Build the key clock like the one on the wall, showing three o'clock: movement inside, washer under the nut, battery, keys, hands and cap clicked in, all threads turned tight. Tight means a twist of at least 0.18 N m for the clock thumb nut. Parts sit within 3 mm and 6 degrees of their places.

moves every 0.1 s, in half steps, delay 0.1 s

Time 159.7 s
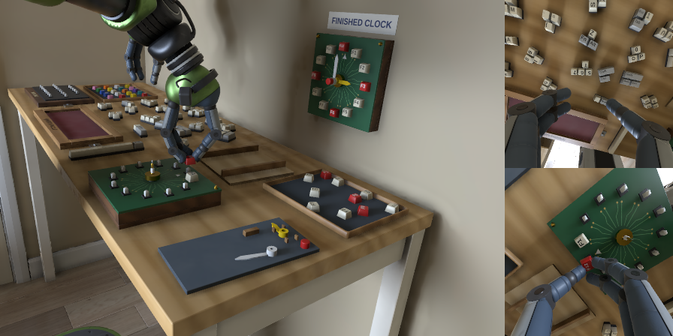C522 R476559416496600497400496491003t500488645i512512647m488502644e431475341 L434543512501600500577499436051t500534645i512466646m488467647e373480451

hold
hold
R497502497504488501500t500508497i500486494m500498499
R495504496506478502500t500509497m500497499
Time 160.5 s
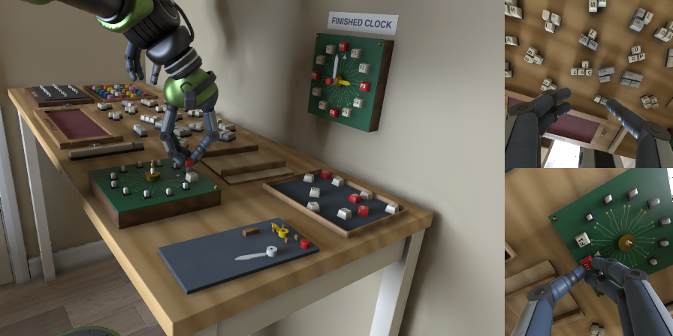C522 R476561416496600499402496479001t500488645i512512647m488500643e429474339 L434543512501600500577499436051t500534645i512466646m488467647e373480451

R500514500
R500514500
R499514497
R499514497
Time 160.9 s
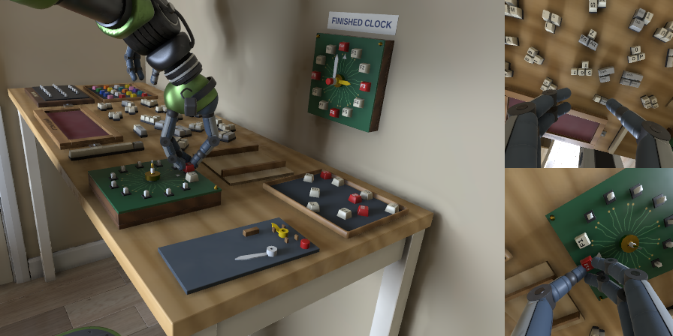C522 R476563417495600499402495479001t500488645i512512647m488500643e430474339 L434543512501600500577499436051t500534645i512466646m488467647e373480451

R498514499
R498512499
R499510497
R499508497
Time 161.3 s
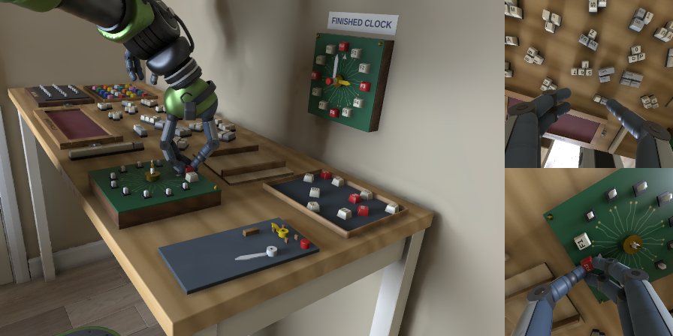C522 R476564417496600499402496479001t500488645i512512646m488500643e430474340 L434543512501600500577499436051t500534645i512466646m488467647e373480451

hold
hold
R499496497t500504499i500492498
R501484496t500499500i500499500
R515472494500504500500t500499500i500501500m500502500
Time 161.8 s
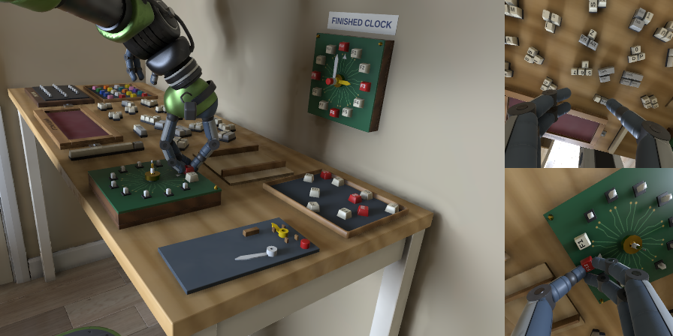C522 R476564417496600499402496479001t500488645i512513647m488500643e430475340 L434543512501600500577499436051t500534645i512466646m488467647e373480451

R533462490500510500500t500498499i500503499m500503500
R566462484500520500500t500496500i500504500m500505501
R596470477501528498500t500490500i500510500m500516502
R623480473499534497500t500491501i500508500m500518503
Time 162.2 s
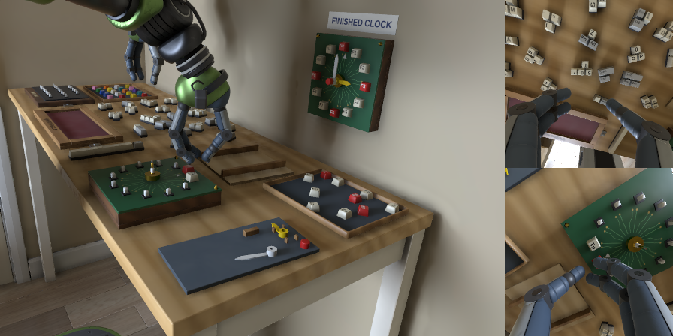C522 R481559415495600500401495484006t500486644i512515646m488502643e427474341 L434543512501600500577499436051t500534645i512466646m488467647e373480451

R635490469499538496500m500516503
R642496467499540497500
R642500465499542496500t500498500m500505501
R644500465499542496500t500499500m500503500
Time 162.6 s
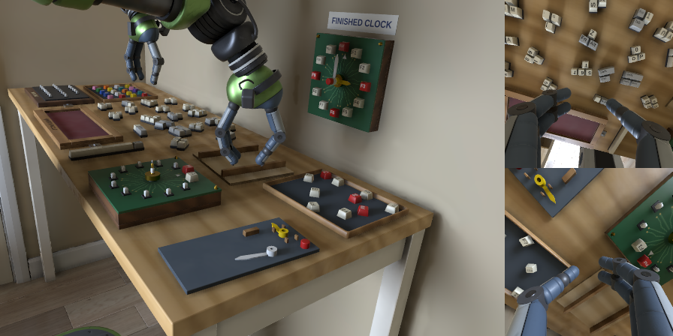C522 R505557410496600501400496508027t500477645i512523646m488520646e425477355 L434543512501600500577499436051t500534645i512466646m488467647e373480451

R642502465497542495500m500502500
R642504467497540497500
R640510466497540497500
R633522468499538497500
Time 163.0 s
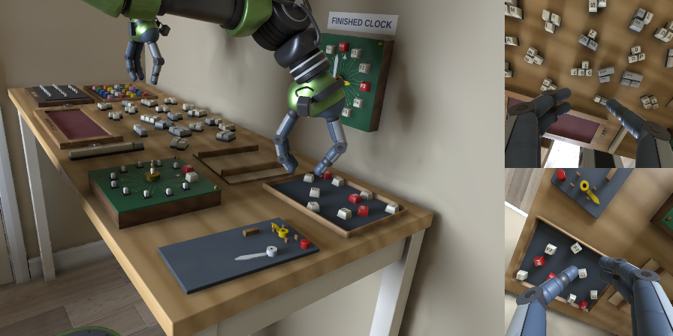C522 R530558404498600501405498532029t500476645i512523646m488523646e438480368 L435543512501600500577499436051t500534645i512466646m488467647e373480451

R621534471499536496500
R596538477499528496500
R566534484499520497500
R535522490
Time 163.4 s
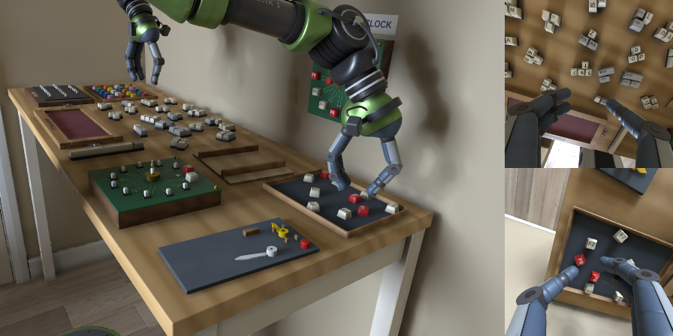C522 R550563399499600501414499550029t500476645i512523646m488523646e457479376 L435543512501600500577499436051t500534645i512466646m488467647e373480451

hold
hold
hold
hold
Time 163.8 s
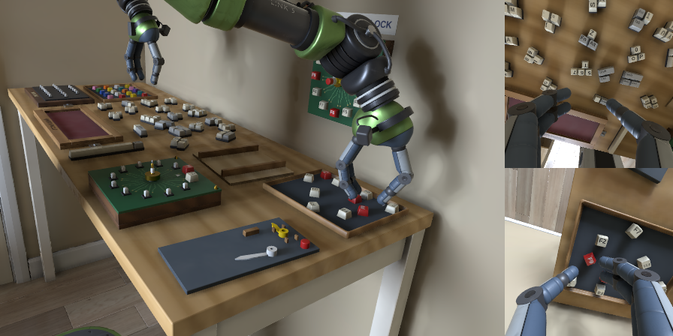C522 R553565398499600500415499553029t500476645i512523646m488523646e463478378 L434543512501600500577499436051t500534645i512466646m488467647e373480451

R497514501499502497500t500504500i500497500m500496500
R497528503t500505500i500496500m500495500
R497534503
R497526501t500505500i500496500m500495500
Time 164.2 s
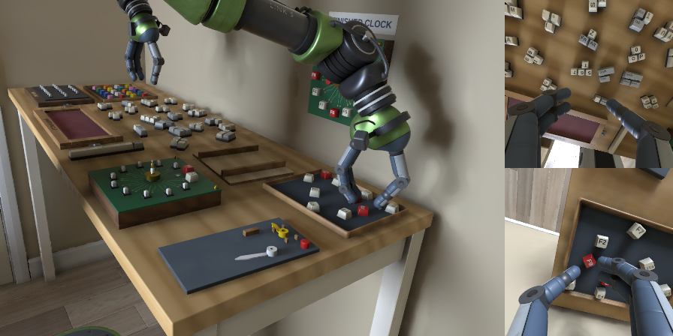C522 R553568398500600500416500553024t500479645i512521646m488520646e464478379 L435543512501600500577499436051t500534645i512466646m488467647e373480451

R496516499t500505500i500496500m500495500
Rt500505500i500496500m500495500
Rt500505500i500496500m500495500
Rt500505500i500496500m500495500
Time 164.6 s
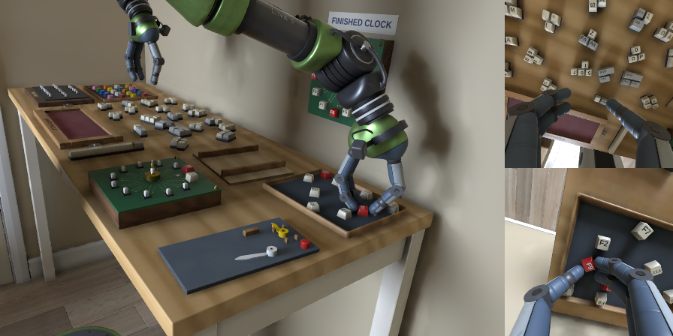C522 R553571398501600500416501554014t500484645i512516646m488515647e465477379 L435543512501600500577499436051t500534645i512466646m488467647e373480451

Rt500505500i500496500m500495500
R498500499t500501500i500501500m500495500
R498496499i500501500m500495500
R494490500500502500500m500495500
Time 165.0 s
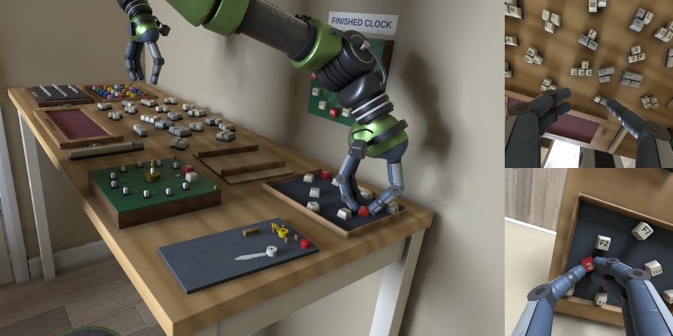C522 R553571398501600500416501554008t500487646i512515647m488508647e465477379 L435543512501600500577499436051t500534645i512466646m488467647e373480451

R482474503500510500500t500505498i500497499m500499499
R465460505500524500500t500508497i500494498m500498498
R430450513501548503500t500510496i500492497m500497497
R397446519502572501500t500507497i500491497
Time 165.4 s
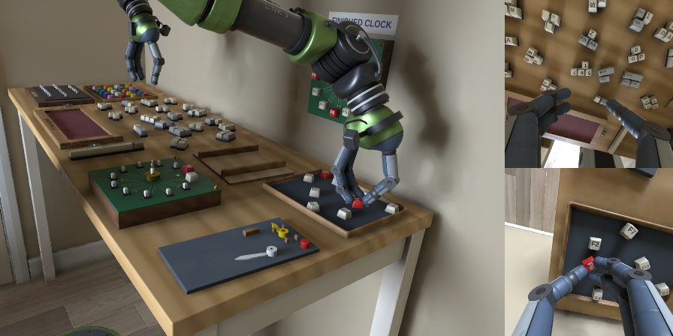C522 R550567399501600500420501560003t500490645i512515647m488505645e462478378 L435543512501600500577499436051t500534645i512466646m488467647e373480451

R368454524504592501500m500498499
R350464526505604497500t500505498i500490497
R341478528510612495500
R337488528515616492500
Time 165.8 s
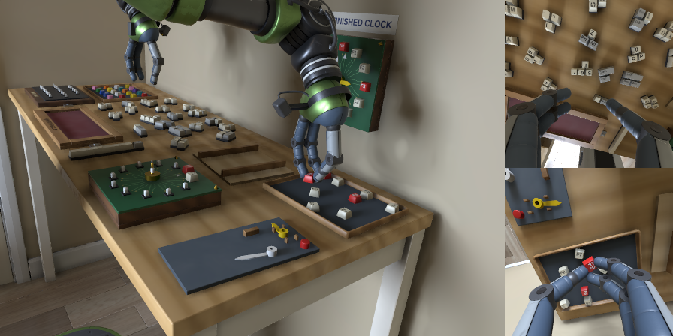C522 R528559404502600502462499593001t500491644i512515647m488503644e451480375 L434543512501600500577499436051t500534645i512466646m488467647e373480451

R336494526521616494500
R334496525524616497500
R334496525524614504500
R335496528523614512500
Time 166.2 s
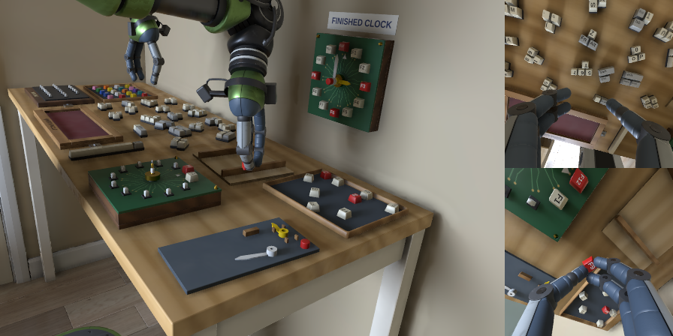C522 R500558409511599510529487595001t500491644i512515647m488503644e438480366 L434543512501600500577499436051t500534645i512466646m488467647e373480451

R335498528522614518500
R337498528518614523500
R344500526509610524500
R357504526501602523500
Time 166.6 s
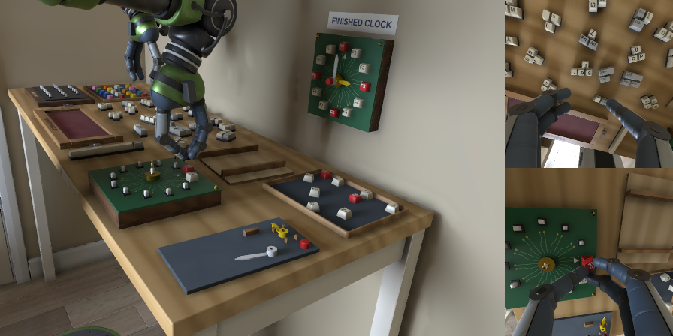C522 R472558414512598513582483555001t500491644i512515647m488503644e428478353 L434543512501600500577499436051t500534645i512466646m488467647e373480451

R388510520491580520500
R422514514487556515500
R457512509491532510500
hold
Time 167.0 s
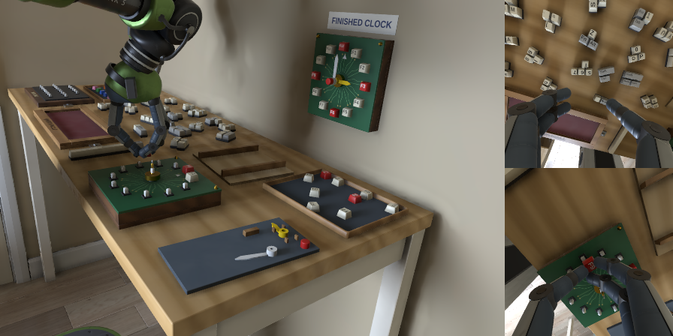C522 R454559417506600504599493514001t500491644i512515647m488503644e429476345 L434542512501600500577499436051t500534645i512466646m488467647e373480451

hold
hold
hold
R497502495504494493500t500507497i500487495m500497499
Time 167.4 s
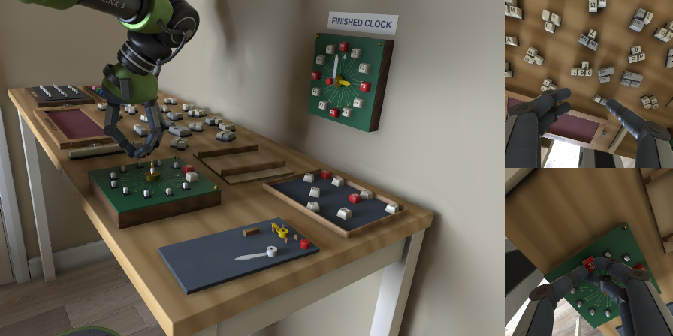C522 R453560418505600503599495510001t500491644i512515647m488503644e430476345 L435543512501600500577499436051t500534645i512466646m488467647e373480451

R496506494508488488500t500508497i500486495
R496508494508488488500i500486494m500497499
R497508497
R499510497
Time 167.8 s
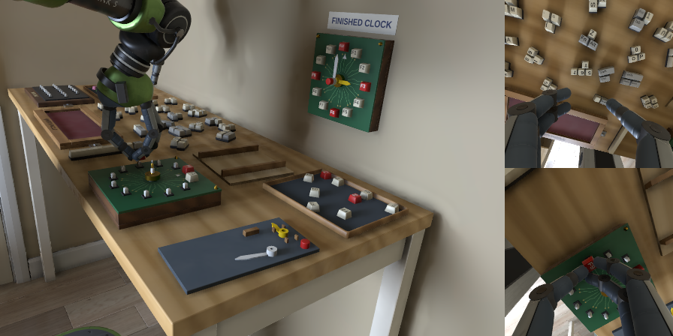C522 R453561417510599507598489515000t500491645i512515647m488501643e429475343 L434543512501600500577499436051t500534645i512466646m488467647e373480451

R499512497
R498514499
R500514500
R500514500
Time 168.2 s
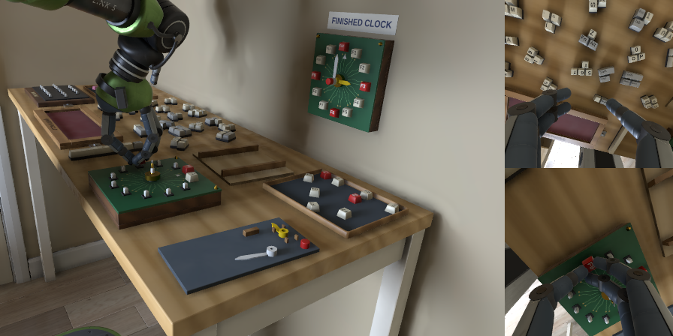C522 R452563417511599507598488515000t500490645i512514646m488501643e430475342 L434543512501600500577499436051t500534645i512466646m488467647e373480451

R498514499
R498514499
R498512499
hold
